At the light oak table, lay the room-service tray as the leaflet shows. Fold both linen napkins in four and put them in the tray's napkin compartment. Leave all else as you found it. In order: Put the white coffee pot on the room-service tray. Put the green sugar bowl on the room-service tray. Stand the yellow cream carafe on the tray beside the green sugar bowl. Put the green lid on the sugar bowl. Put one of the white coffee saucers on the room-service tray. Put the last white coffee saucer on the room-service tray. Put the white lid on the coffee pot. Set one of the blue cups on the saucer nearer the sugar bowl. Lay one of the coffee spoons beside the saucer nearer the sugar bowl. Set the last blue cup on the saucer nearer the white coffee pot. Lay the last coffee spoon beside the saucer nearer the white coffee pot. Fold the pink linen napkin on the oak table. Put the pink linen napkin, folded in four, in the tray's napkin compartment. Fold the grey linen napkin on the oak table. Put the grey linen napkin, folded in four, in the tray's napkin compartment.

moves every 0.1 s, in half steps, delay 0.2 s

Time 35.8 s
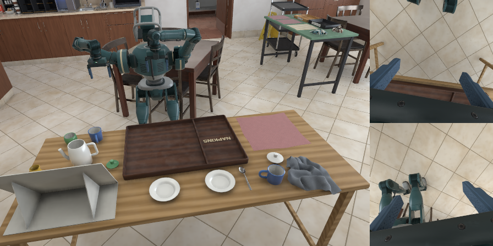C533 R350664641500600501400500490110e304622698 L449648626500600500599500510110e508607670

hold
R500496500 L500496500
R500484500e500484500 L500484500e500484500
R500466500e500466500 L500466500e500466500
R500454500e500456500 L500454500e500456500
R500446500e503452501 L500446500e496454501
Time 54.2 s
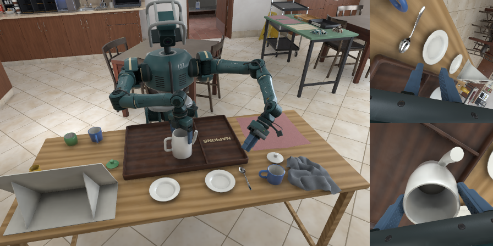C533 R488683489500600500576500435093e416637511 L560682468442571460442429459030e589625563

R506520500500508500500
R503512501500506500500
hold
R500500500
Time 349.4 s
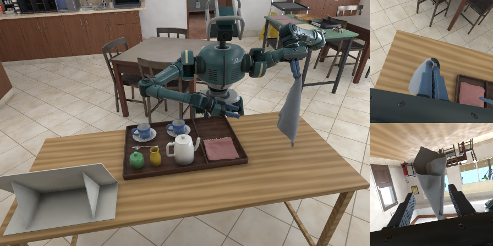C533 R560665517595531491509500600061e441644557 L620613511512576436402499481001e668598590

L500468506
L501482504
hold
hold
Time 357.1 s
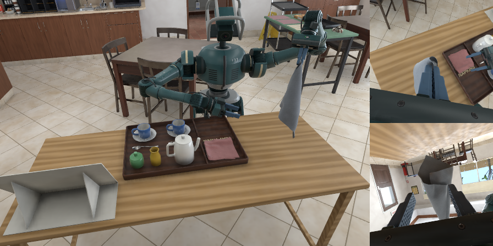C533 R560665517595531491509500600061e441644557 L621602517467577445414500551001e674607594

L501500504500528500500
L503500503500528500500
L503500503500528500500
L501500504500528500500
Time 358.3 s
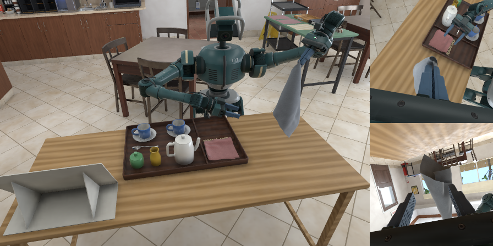C533 R560665517595531491509500600061e441644557 L623602519441577475461500592001e672609587

L501500502500518500500
L501500502500514500500
hold
hold
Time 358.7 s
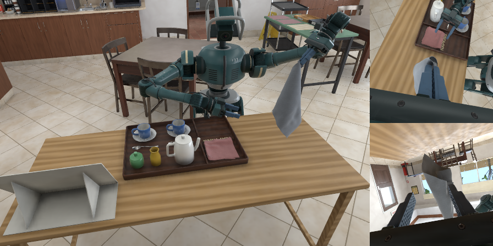C533 R560665517595531491509500600061e441644557 L623602520437577486478500597001e670608584

hold
hold
hold
hold
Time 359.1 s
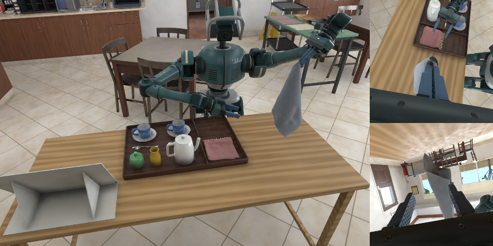C533 R560665517595531491509500600061e441644557 L623602520437577488481500598001e670608583

hold
hold
hold
hold
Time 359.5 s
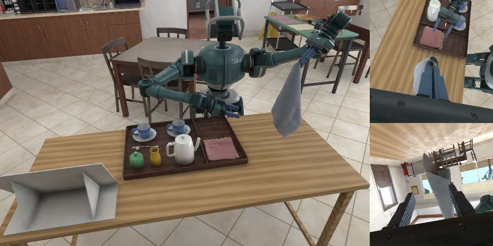C533 R560665517595531491509500600061e441644557 L623602520437577488481500598001e670608583

hold
hold
hold
hold
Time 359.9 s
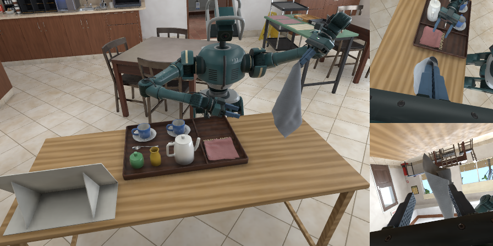C533 R560665517595531491509500600061e441644557 L623602520437577488481500598001e670608583

hold
hold
hold
hold
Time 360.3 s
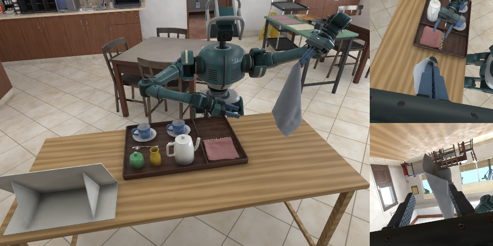C533 R560665517595531491509500600061e441644557 L623602520437577488481500598001e670608583

hold
hold
hold
hold
hold
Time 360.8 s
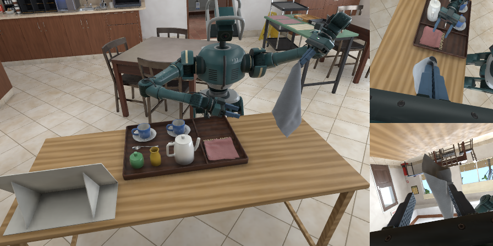C533 R560665517595531491509500600061e441644557 L623602520437577488481500598001e670608583

hold
hold
hold
hold
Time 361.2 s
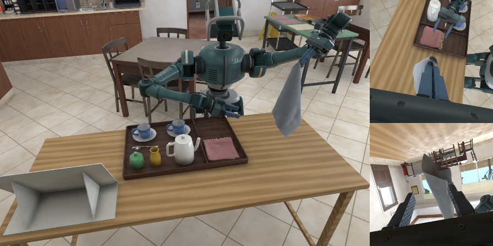C533 R560665517595531491509500600061e441644557 L623602520437577488481500598001e670608583

hold
hold
hold
hold
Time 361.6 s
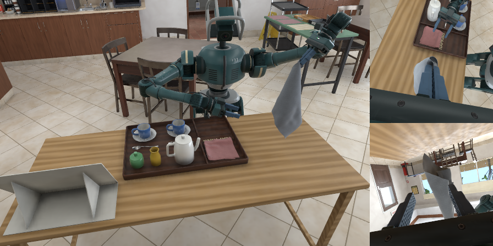C533 R560665517595531491509500600061e441644557 L623602520437577488481500598001e670608583

hold
R506498500501498497500 L501494502
R515498499500496496497 L500486506
R520498497500494496500 L499478509
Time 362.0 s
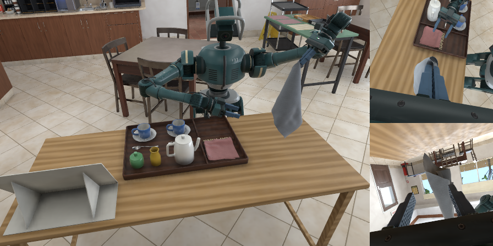C533 R560665517595530492509500600061e441644557 L623602520437577488481500598001e670608583

R525498497500494496500 L499474509
R526496496500492494500 L500472511
R528496496500492494500 L501470513
R529498498502492493500 L498470511
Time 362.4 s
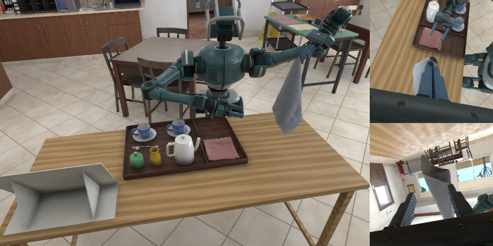C533 R565664516596527496504499600058e445648555 L623598522437577488481500598001e669606583

R529498498502492493497 L498470511
R528496496500492494500 L498470511
R529496498500490494500 L498470511e489478504
R529496498500490494500 L498470511
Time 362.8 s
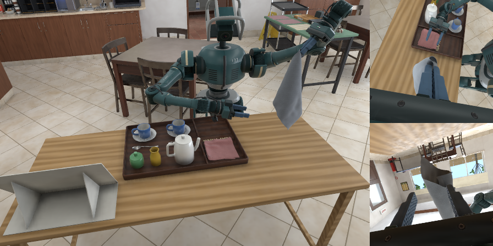C533 R571664516598522502498499600055e451653552 L623591524437577488481500598001e667603582

R527498498500492494500 L501470513
R528498496502492493500 L500472511
R528498496502492493497 L498472511
R529498498500492494500 L498470511
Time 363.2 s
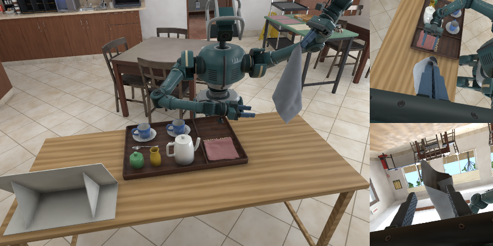C533 R577663515598517509491499600055e458657549 L623585527437577488481500598001e665599583

R529496498500492494500 L499468513e485470510
R529496498502492493500 L500470511e483462522
R527498498502492493500 L498470511e481460524
R525498497500492494500 L498474511e481460524
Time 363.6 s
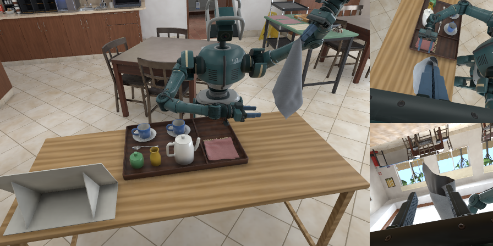C533 R584662514598512516484499599052e465661546 L623578529437577488481500598001e662595584

R522496496500494494497 L500476511e479462523
R518498497500496496500 L501482508e482470520
R513500499501496497500 L500486504e484476515
R506500500 Le490486508
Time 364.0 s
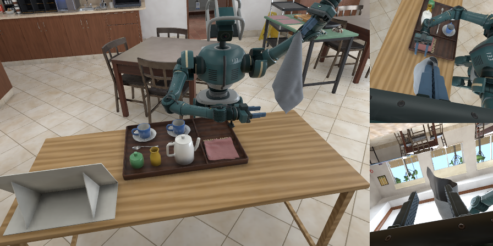C533 R589662514597508521479499598049e473664545 L622572532437577488481500598001e658586589

L500498500
hold
hold
hold
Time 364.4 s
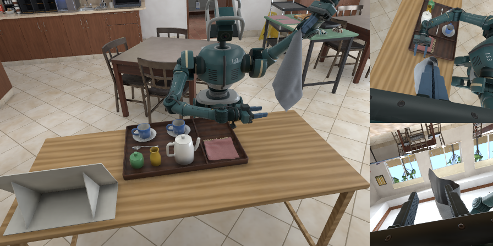C533 R590662514597507523477499597049e475664544 L622571532437576488481500598001e655583591

hold
hold
hold
hold
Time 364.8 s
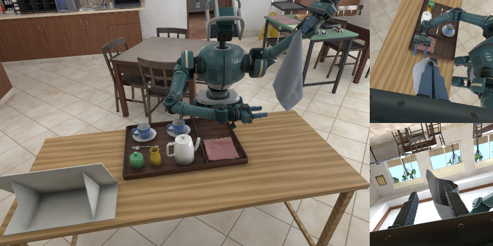C533 R590662514597507523477499597049e475664544 L622571532437577488481500598001e655583591

hold
hold
hold
hold
hold
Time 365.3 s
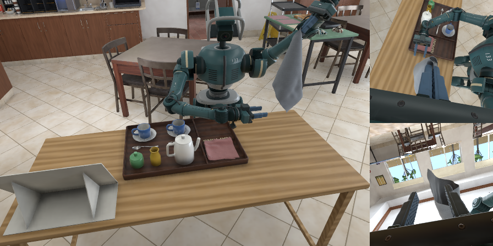C533 R590662514597507523477499597049e475664544 L622571532437577488481500598001e655583591

hold
R511502502499500498500
R523504504500500496497
R534506506502500493500
R541508506501502491500
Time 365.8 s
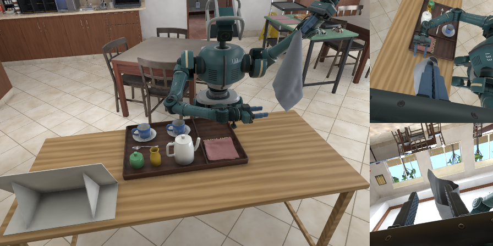C533 R592662514597506523477500597048e476665544 L622571532437577488481500598001e655583591

R544510509501502491500
R544508509501500491497
R544506509502500493500
R541504508500500496497
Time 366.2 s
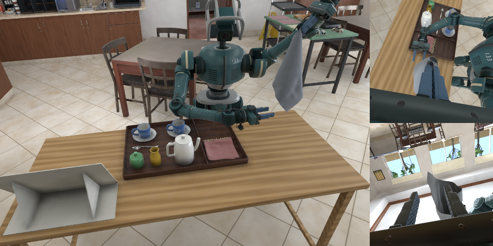C533 R600664516598500522478500598043e483669545 L622571532437577488481500598001e655583591

R537504507
R535502508
R534500506
R533498507500502500497
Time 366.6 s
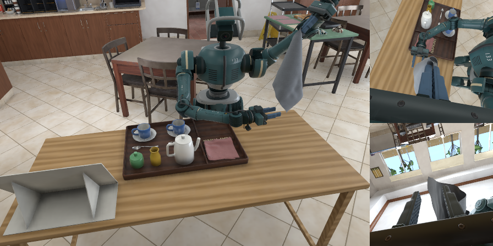C533 R609665518597497523477501597040e491671546 L622571532437577488481500598001e655583591

R530500506
R529500508502500499497
R526498505
R521498505500500500500e516490498
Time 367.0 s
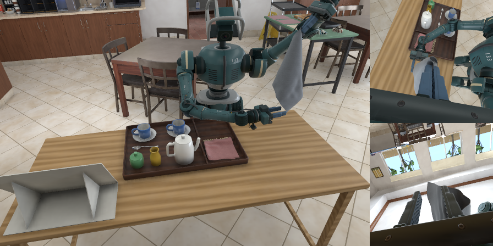C533 R616664519598497522478501598034e497671546 L622571532437577488481500598001e655583591

R516498503
R511500502
hold
R500500500500500500497
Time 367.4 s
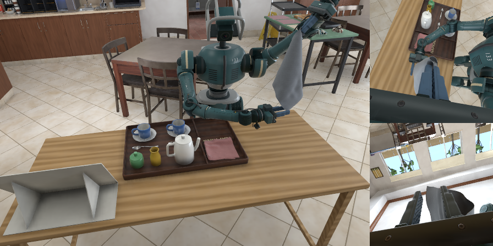C533 R621664520597496522478500598034e501670545 L622571532437577488481500598001e656583591

hold
hold
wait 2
R505502502500500500496
R511504502
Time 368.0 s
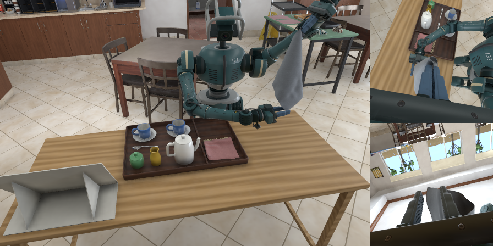C533 R621664520597496522478500598031e502670546 L622571532437577488481500598001e656583591

R514506503500500500496
R512506504
R507504502500500500496
hold
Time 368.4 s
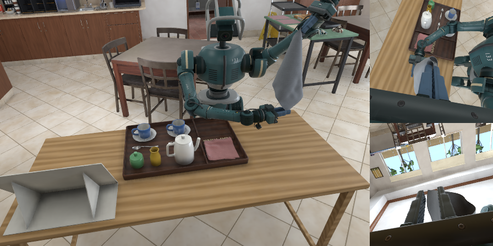C533 R623665521597496522478501598023e504670546 L622571532437577488481500598001e656583591

hold
R500500500500500500496
hold
R500500500500500500496
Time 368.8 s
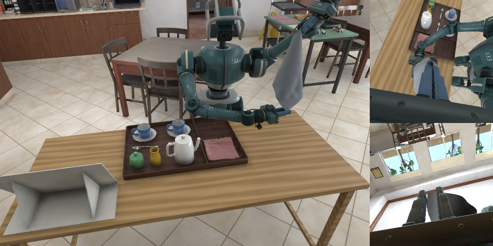C533 R624665521597496522478501598019e505670546 L622571532437577488481500598001e656583591

hold
R500500500500500500497
hold
R500500500500500500497
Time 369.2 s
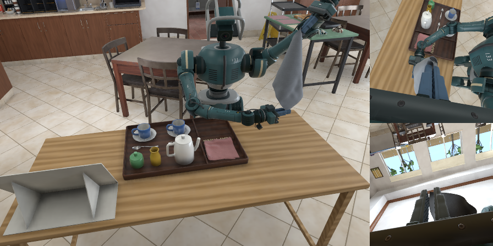C533 R624665521597496522478501598011e505670546 L622571532437577488481500598001e656583591

hold
hold
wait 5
R488498502498500507500 L507502502
R474494504496502512500 L516506503500498500500
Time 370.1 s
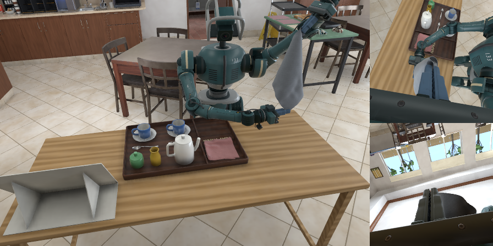C533 R624665521597496522478501598002e505670546 L622571532437577488481500598001e656583591

R460490502494502517500 L525510503500496500500
R453488505494502524500 L530512506500494500500
R449484506491502527500 L534516506502494499500
R447482507491504527500 L534518506502494499500
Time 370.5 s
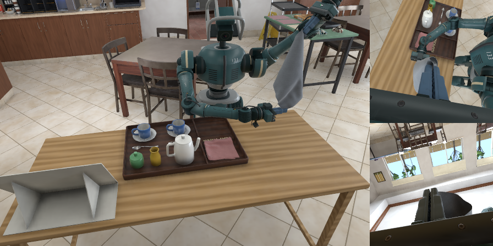C533 R618664521598505521479501598002e497665543 L625572533437577487479500598001e657584592

R451482506491504527500 L536520504500494500500
R453482507491502527500 L536522505499494498500
R456480508491502527500 L536524505499496498500
R460478507491502527500 L536524505500494500500
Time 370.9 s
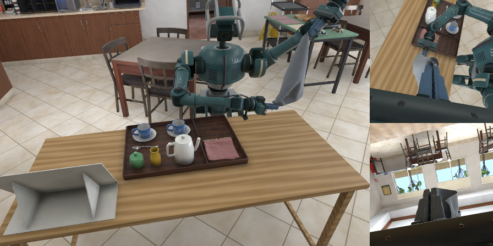C533 R607661522595526517482503598002e484648539 L633576534438577484475499597001e662588595

R464478507490504525500 L536526504500494500500
R469478508490504525500 L536526505500494500500
R475478507490504525500 L534528506500494500500e524532508
R482476509490504525500e506412521 L536528505500494500500
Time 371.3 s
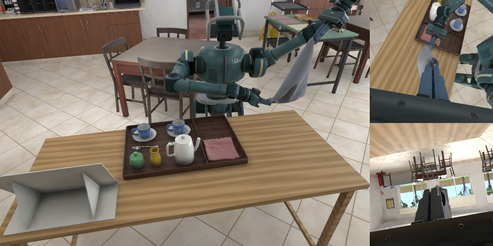C533 R598656523589545512483507598002e477629540 L641582535439577481471500596001e667592598

R486474508490504525500 L538530505501494502500
R486472508489506528500 L541532506501494502500
R486470508487506528500 L543534505500494500500
R486468509487506526500 L547536506500494500500
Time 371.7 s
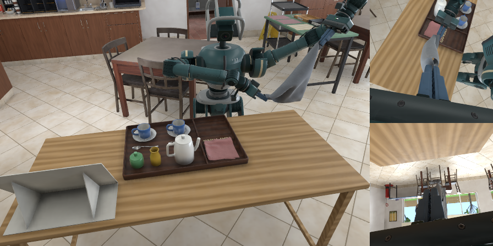C533 R593651525579561505485511598002e478611544 L649588536439577479466499594001e672599600

R488468507487506526500 L547540506500494500500
R488466509487506528500 L547542506500494500500
R488464509487506528500 L544544505500494500500
R488464509487506526500 L541544506500494500500
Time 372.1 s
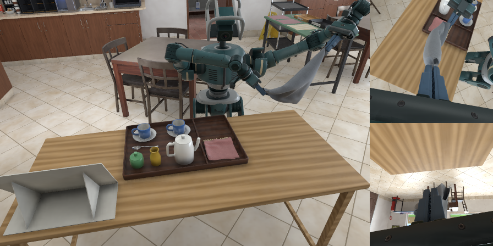C533 R590644526565576495487518598002e482595551 L658596537440576476462499592001e676605603

R489464506486506525500 L536546504499494503500
R489462506488506524500 L531546503499494503500
R491462505490504523500 L523550504498496501500e515548511
R494462507491504523500 L517550504498496501500e514552514
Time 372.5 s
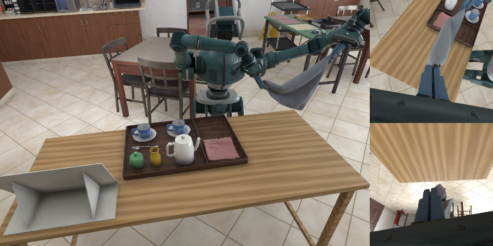C533 R587636527548586484487525596002e489584559 L667606538440575473458499591001e680613606

R496464506493504520500 L510552503499496503500
R498464505494504517500 L503552503498496505500
R500464504494502517500 L499556503498496505500
R502464506494502517500 L499558503498496505500
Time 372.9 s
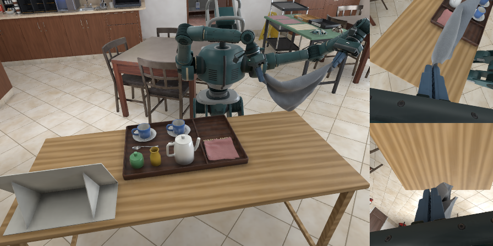C533 R586627528533591476486529595002e496578566 L671617539440574470455500589001e683624609

R505464507496502517500 L499560503497498508500
R508464505497502516500 L497564503495498508500
R510464505497502516500 L494566502495498508500
R512466504497504514500 L494566502495498510500
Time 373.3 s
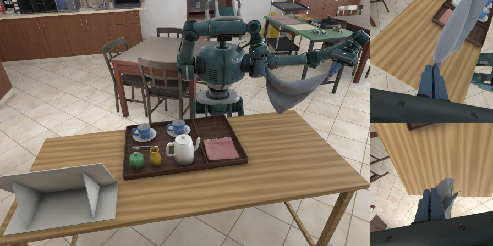C533 R586619530520594472484531594002e504575570 L671629539438571467453500588001e684635614

R512468504496502512500 L494564502495500510500
R512472504498502511500 L494558502497500508500
R510476503499502509500 L494546500496500506500
R507484502 L494532500498500505500
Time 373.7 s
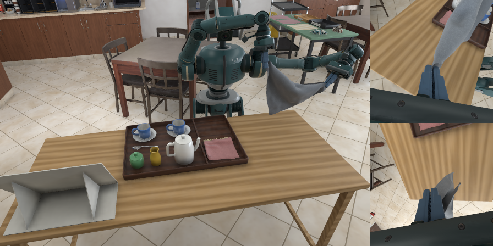C533 R588612531510595470483531593002e514576574 L670644540433565463452500588001e684645621

R504492500 L496516501499500503500
hold
L500500500
hold
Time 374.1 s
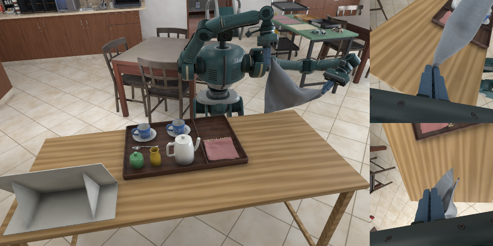C533 R590608531506595470482531593002e520577576 L668651540431562462452500588001e683649624

hold
hold
hold
hold
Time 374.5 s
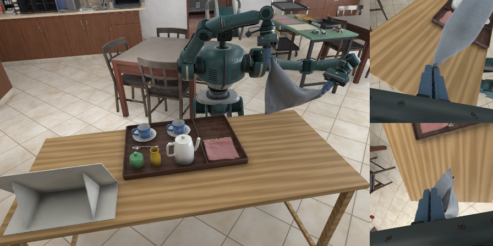C533 R590608531506595469482531593002e520577576 L668651540431562462452500588001e683649624

hold
hold
hold
hold
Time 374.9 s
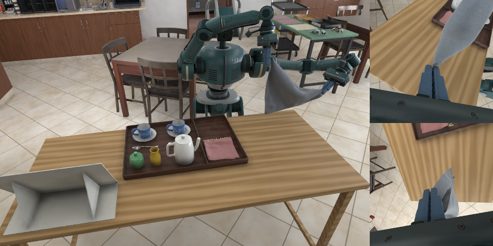C533 R590608531506595469482531593002e520577576 L668651540431562462452500588001e683649624

hold
hold
hold
hold
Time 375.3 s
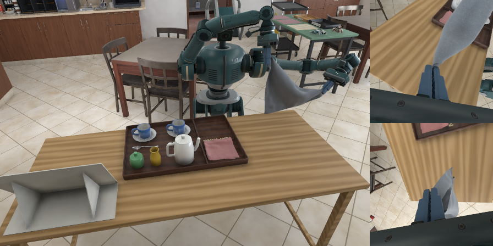C533 R590608531506595469482531593002e520577576 L668651540431562462452500588001e683649624

L500500500500500500540
L500500500500500500540
L500500500500500500540
L500500500500500500538
hold
